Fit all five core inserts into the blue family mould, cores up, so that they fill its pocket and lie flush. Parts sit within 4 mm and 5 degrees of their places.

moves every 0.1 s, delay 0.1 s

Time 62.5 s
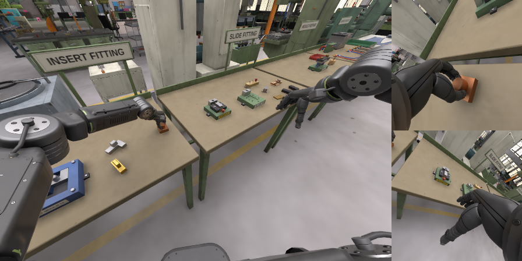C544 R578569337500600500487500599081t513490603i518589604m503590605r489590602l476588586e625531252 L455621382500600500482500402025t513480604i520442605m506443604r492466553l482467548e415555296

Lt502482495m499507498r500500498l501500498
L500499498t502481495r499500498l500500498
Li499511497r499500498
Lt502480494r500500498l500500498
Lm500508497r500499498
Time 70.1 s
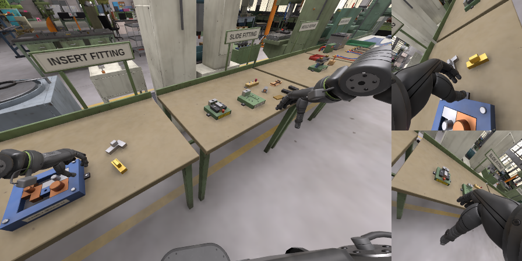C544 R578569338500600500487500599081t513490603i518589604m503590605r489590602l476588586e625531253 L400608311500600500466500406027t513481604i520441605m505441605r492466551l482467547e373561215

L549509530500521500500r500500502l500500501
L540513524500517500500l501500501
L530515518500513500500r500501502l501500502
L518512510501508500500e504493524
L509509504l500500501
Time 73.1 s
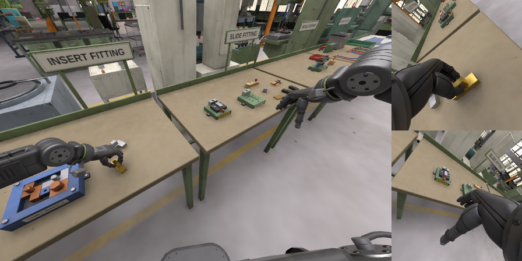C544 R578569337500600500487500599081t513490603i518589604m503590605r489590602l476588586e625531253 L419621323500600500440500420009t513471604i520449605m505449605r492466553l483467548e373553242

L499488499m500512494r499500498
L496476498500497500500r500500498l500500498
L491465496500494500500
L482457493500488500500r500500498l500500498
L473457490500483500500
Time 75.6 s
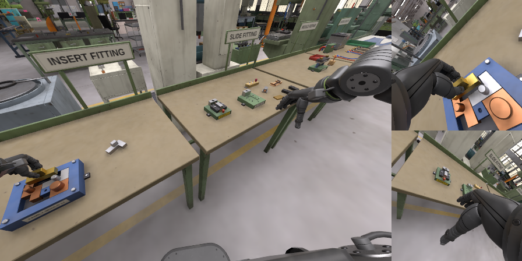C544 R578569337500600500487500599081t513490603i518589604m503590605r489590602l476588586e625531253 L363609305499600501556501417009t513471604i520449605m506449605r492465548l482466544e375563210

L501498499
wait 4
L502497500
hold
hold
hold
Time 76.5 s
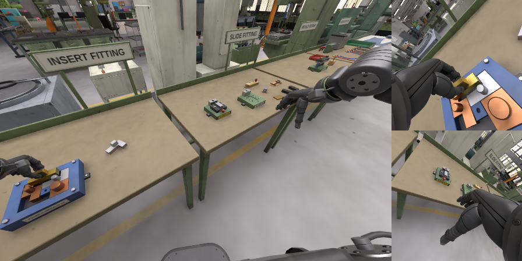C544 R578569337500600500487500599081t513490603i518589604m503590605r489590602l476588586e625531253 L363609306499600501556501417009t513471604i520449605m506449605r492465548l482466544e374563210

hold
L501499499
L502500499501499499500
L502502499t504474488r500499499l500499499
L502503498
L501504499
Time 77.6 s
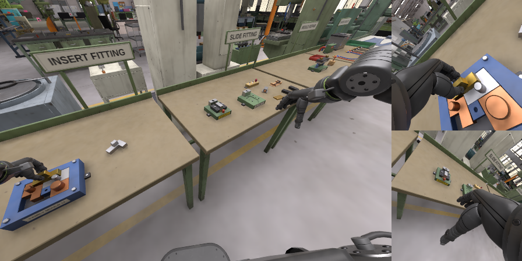C543 R578569338500600500487500599081t513490603i518589604m503590605r489590602l476588586e626531254 L363613306500600502557501418009t512471604i520449605m506449605r492464547l482465543e375563210

L503506500500500500500
L504506501
L503505501
hold
L501500498
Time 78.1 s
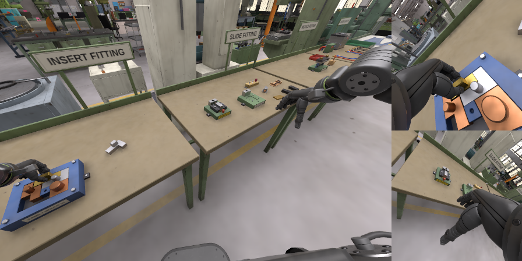C544 R578569338500600500487500599081t513490603i518589604m503590605r489590602l476588586e625531253 L363616306500600502557501418009t512471604i520449605m506449605r492464547l482465543e374562210

Lt506474488
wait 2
Lt503486495i499507498m499507497
L501499499t499500500i500500501m500501500
L501497499t500501500i500499500m500499500
L502494500t500501500i500499500m500499500
L505488504500503500500t500501499i500498499m500498499
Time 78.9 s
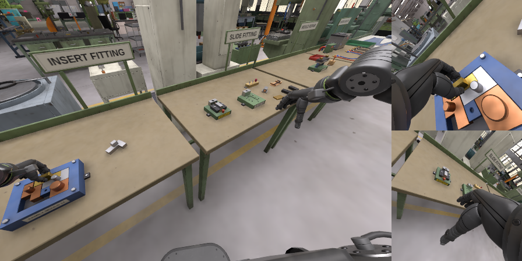C544 R578569338500600500487500599081t513490603i518589604m503590605r489590602l476588586e625531253 L363615306500600502557501418012t512473605i520448606m506448605r492464547l482465543e374562211

L509483509500507500500t500499500i500500499m500501500
L517481517500512500500t501505500i500495500m500495500r500500501l500500501
L523483525500517501500t501512500i500490500m500490500r500500503l500500502
L528488531500521501500i500490500m500489500r500501503l500501503
L531493533500523500500i500493500m499493500r500502505l501502505
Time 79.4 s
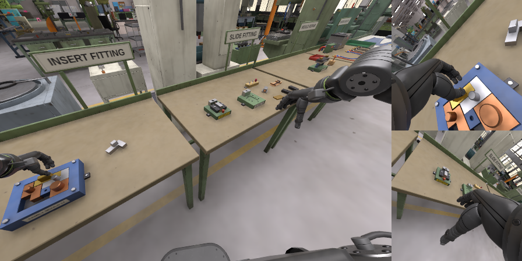C544 R578569338500600500487500599081t513490603i518589604m503590605r489590602l476588586e625531253 L368609311500600501545501411023t512478604i520443605m506443605r492464548l482465544e373560215

L532497533500524500500r500500503l500501503
L532498533500524500500r500500503l500500502
L532499534500524500500r500500503l500500501
L532499534501523500500r500500502l500500501
L532500534501523500500l500500501
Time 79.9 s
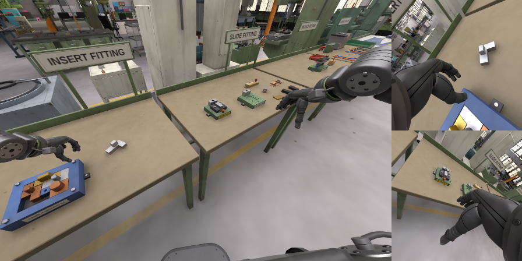C544 R578569337500600500487500599081t513490603i518589604m503590605r489590602l476588586e625531253 L384608328500600500507500400038t513486604i520436605m505436605r492466554l482467548e372554233

L531501534501523500500r500501501l500500501e507487541
L531504534500524500500l501501501
L531508533500523500500
L529512530500521500500
L525513526501518500500
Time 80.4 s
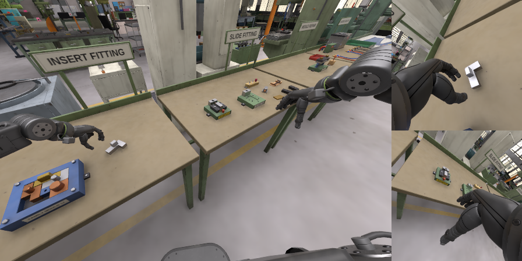C544 R578569337500600500487500599081t513490603i518589604m503590605r489590602l476588586e625531253 L396609342500600500474500403038t513486604i520436605m505436605r492467555l482467550e375550249

L517511518501513500500
L511508510501508500500
hold
hold
hold
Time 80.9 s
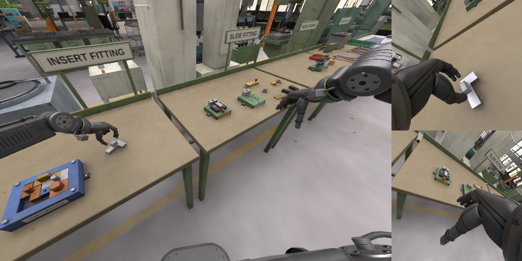C544 R578569337500600500487500599081t513490603i518589604m503590605r489590602l476588586e625531253 L404614350500600500456500410038t513486604i520436605m505436605r492467555l482468550e379552259

hold
hold
L500500499
L499500499
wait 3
L500502499
L500505499t500498500i500502500m500502500
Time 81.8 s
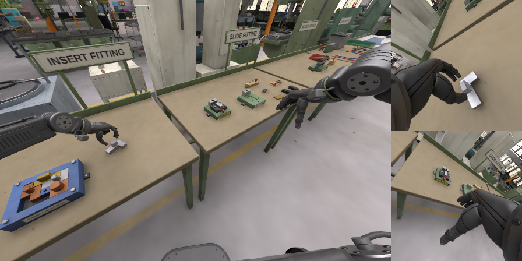C544 R578569337500600500487500599081t513490603i518589604m503590605r489590602l476588586e625531253 L403614350500600500456500410038t513486604i520436605m505436605r492467555l482468550e379552259

L500509499t500493500i499504500m500503500
L500512499t500498500i500502500m500501500
L500512499t500496500i500505500m500504500
L500511499t500496500i500505500m500504500
L500508499t500496500i500505500m500504500
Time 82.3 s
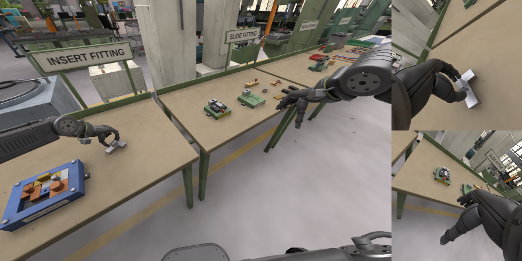C544 R578569337500600500487500599081t513490603i518589604m503590605r489590602l476588586e625531253 L403619350500600500456500410028t513481604i520441605m505440605r492467555l482468550e379554260

L500504499500500500500t500496500i500501500m500504500
L500502499t500496500i500499500m500504500
Lt500501500m500502500
Lt501491498i499506499m500504499r500500499
Lt502480494i499512497m500508497r500500498l500500498
Lt503472489i498515495m500512494r500500497
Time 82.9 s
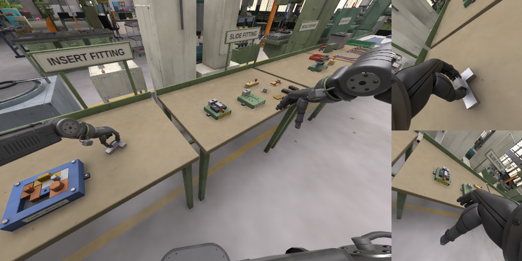C544 R578569337500600500487500599081t513490603i518589604m503590605r489590602l476588586e625531253 L403621350500600500456500410024t513479604i520442605m505443605r492467555l482468550e379554261

L500499499m499512495l501500498
L500497499i498515495m499513495r500500498l501500498
L500493497500499500500r500500498
L498487492500496500500t502477491i499513496m500511496r500500498l500500498
L496480485500492500500t502475491i498514496r500500498l500500498e493488482
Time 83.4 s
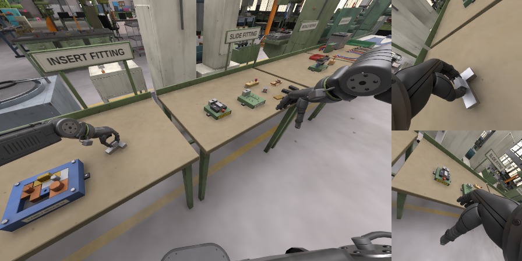C544 R578569337500600500487500599081t513490603i518589604m503590605r489590602l476588586e625531253 L403621350500600500457500410020t513476604i520444605m504445605r492467552l483468547e379554260

L493471474500487500500t502474490i497515495m500512495r499500498e489485470
L489464466500482500500t503475490i497516495r499500498l500499498
L487463461500478500500m500513494r500499498
L487465460501477500500
L487471461501476500500
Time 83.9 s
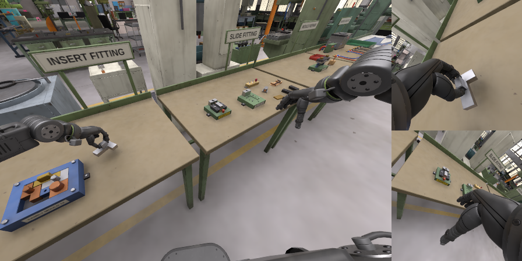C544 R578569337500600500487500599081t513490603i518589604m503590605r489590602l476588586e625531252 L400609339500600500477500403019t512476604i520444606m504444605r492467549l482467544e375550246

L487477463500476500500
L487485464500476501500t505475490r499499499l500499500
L487491465500476501500
L487495466500476501500
L487497467500476500500
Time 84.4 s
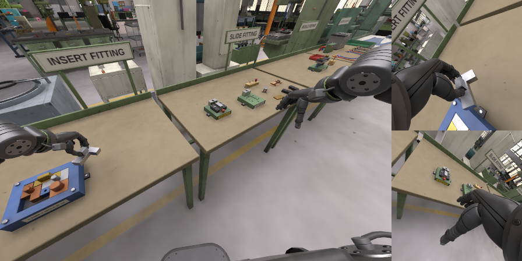C544 R578569337500600500487500599081t513490603i518589604m503590605r489590602l476588586e625531253 L393601321499600501517501401019t512476604i521444606m505444605r491465547l482466543e372556225

L487498468500477500500
L488498469500477500500
L488498471500476500500
L488498472500476500500
L488498474500476500500
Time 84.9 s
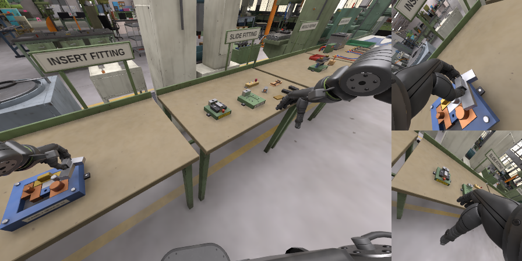C544 R578569337500600500487500599081t513490603i518589604m503590605r489590602l476588586e625531253 L387601308498600502551502414019t512476604i521444606m505444605r491465547l482466543e373560215

L489498475500477500500e501496490
Re500500500 L490498479500479501500e501485493
Re500500500 L491498482499481501500e500475496
Re500500500 L492498485500483501500e500471499
L493498486500483500500e502467501
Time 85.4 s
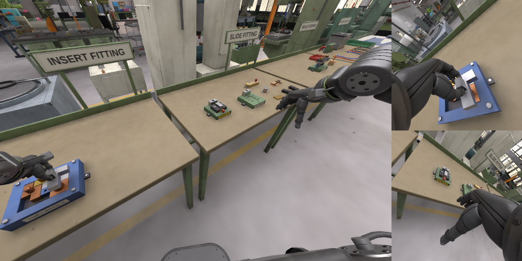C544 R578569337500600500487500599081t513490603i518589604m503590605r489590602l476588586e625531253 L383601300498600502575503434019t512476604i521444606m505444605r491465547l482466543e374556212

L493497486500483500500e502465501
L492497485500481500500e504463506
L491497485501479501500e505461508
L491497485501478501500e507461511
L491497486501477501500t506475490r500499499l500499499e508462514
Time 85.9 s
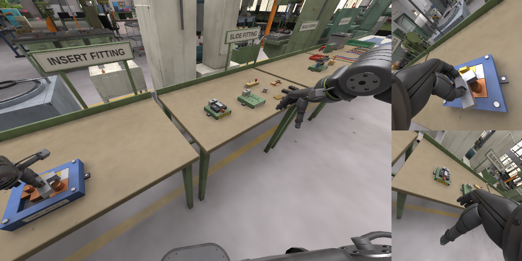C544 R578569337500600500487500599081t513490603i518589604m503590605r489590602l476588586e625531253 L378601293497600501592503461019t512476604i521444606m505444605r491465547l482466543e376537214

L491497487501477500500e509465516
L491497488501477500500e509469517
L491498489501477500500e509472518
L491498490501476501500e509475520
L490497492502476501500e509478520
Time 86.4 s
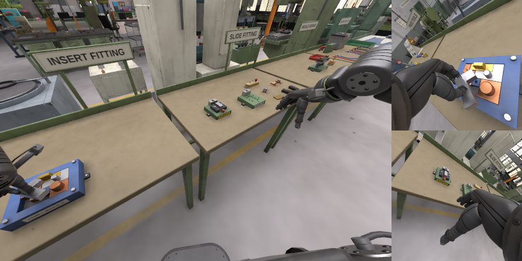C544 R578569337500600500487500599081t513490603i518589604m503590605r489590602l476588586e625531253 L374601287496600501600504496019t514476604i521443606m505445605r491464547l482465542e379523221

L491497493502477501500e510479521
L491498494501477500500e512477525
L492501495501477500500e513479528
L492504497501477500500e513482531
L492509499502477500500t502475490i497517494e511489532
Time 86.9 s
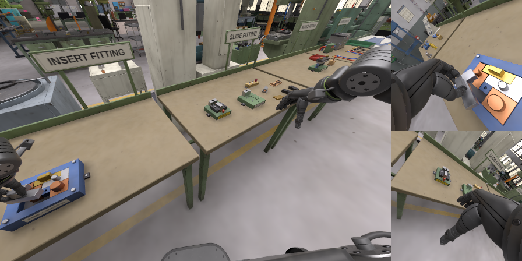C544 R578569337500600500487500599081t513490603i518589604m503590605r489590602l476588586e625531253 L370601285495600501596504529019t514476604i521443606m505445605r491464547l482465542e383516230

L493513499502480500500e509494531
L495515499501484500500e507498529
L497513500501490500500e507498525
L499508500e507497519
L500504499e506497512
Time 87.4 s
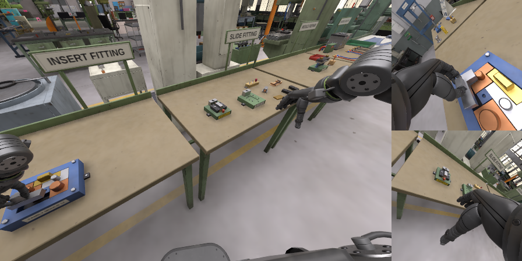C544 R578569337500600500487500599081t513490603i518589604m503590605r489590602l476588586e626531253 L367608285495600502583503555019t513476604i520443606m505444605r491464547l482465542e388513244

hold
hold
hold
L501497499500500501500
hold
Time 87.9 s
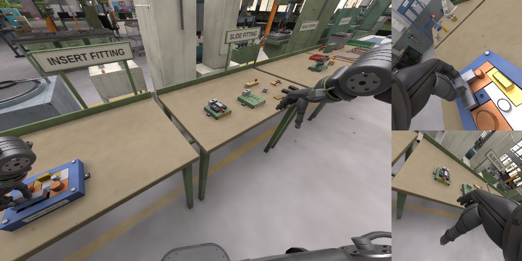C544 R578569337500600500487500599081t513490603i518589604m503590605r489590602l476588586e625531253 L367609285495600502583503555019t513476604i520443606m505444605r491464547l482465542e388512245

L501498499501498502500
L503499497503496504500
L504501496505494506500
L504502496504495505500
L503504498503496503500
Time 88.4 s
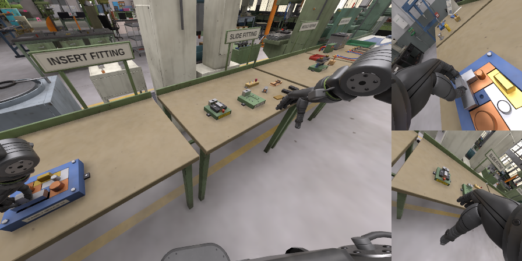C544 R578569337500600500487500599081t513490603i518589604m503590605r489590602l476588586e625531253 L368610285489599506580505560019t513476604i520443606m505444605r491464547l482465542e389512247

L502504499
L501504499501499501500
L501505499
L500504499
L501504499
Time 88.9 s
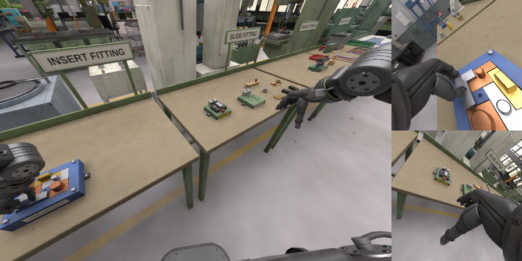C544 R578569337500600500487500599081t513490603i518589604m503590605r489590602l476588586e626531253 L368613284488599507578506562019t513476604i520443606m505444605r491464547l482465542e388514249

L501504499
L501504499
L501503499
L501502499
hold
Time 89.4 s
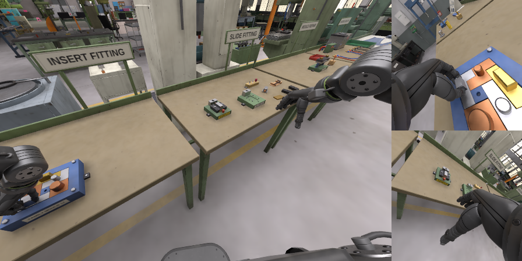C544 R578569337500600500487500599081t513490603i518589604m503590605r489590602l476588586e625531253 L368615285487599507578506562019t513476604i520444606m505444605r491464547l482465542e387515250

L500501499
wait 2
L500501499t502486496i498510497m500507497
L500500499t500499500i500501500m500501500
L500496499t500501500i500499500m500499500
L500491499t500501500i500498500m500498500
L500481499t500502500i500498500m500497500
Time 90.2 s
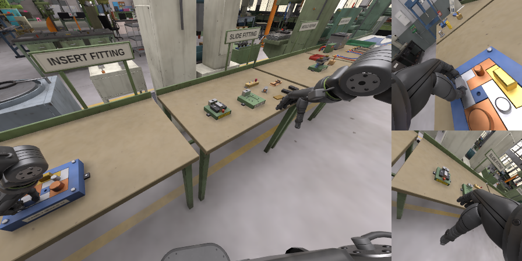C544 R578569337500600500487500599081t513490603i518589604m503590605r489590602l476588586e625531253 L368615285487599507578506562023t513478604i520442606m504443605r491464547l482465542e387515249

L501471498t500499500i500500499m500499500e509481487
L503461496499500498500t500505500i500496500m500495500r500500501l500500501e512476481
L506454494497500496500t500510500i500491500m500490500r500500503l500501503e514474475
L511455491496500493500m501492500r500501503e513477473
L514461490495500491500i500495500r500502505l500501503e516477478
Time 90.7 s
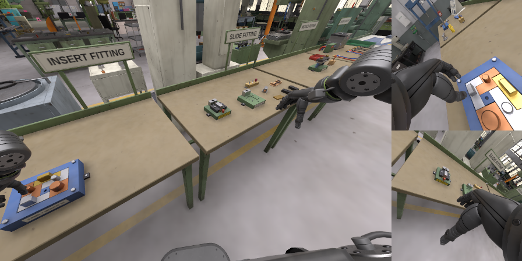C544 R578569337500600500487500599081t513490603i518589604m503590605r489590602l476588586e625531253 L369600284490599505579504562037t513485605i520435606m505435605r492465549l482465544e391507242

L512472490496500492500r500500503e516480487
L509481493497500494500r500500503l501502503e514485494
L505490496r500499503l501502503e509492498
L502496498499500498500r500500502
Lr500500502
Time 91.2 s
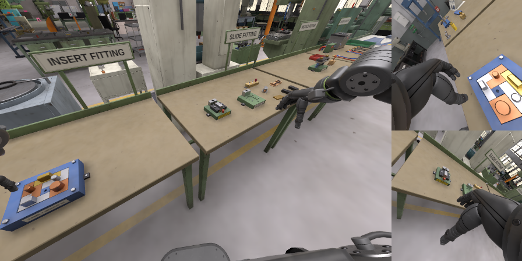C544 R578569338500600500487500599081t513490603i518589604m503590605r489590602l476588586e625531253 L374590281500600501579500561043t513489604i520432606m505433605r492465554l482468549e397499236

Ll500500501
Lr500501501
Ll500499501
hold
hold
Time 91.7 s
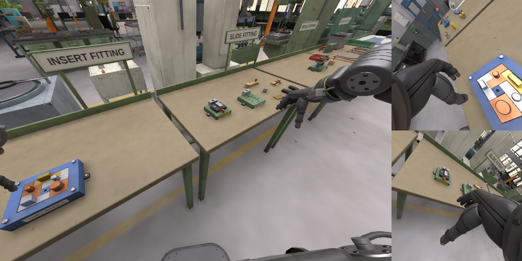C544 R578569337500600500487500599081t513490603i518589604m503590605r489590602l476588586e625531253 L374590280500600500579500561043t513489604i520432606m505433605r492466555l482467550e397499236

hold
hold
hold
hold
hold
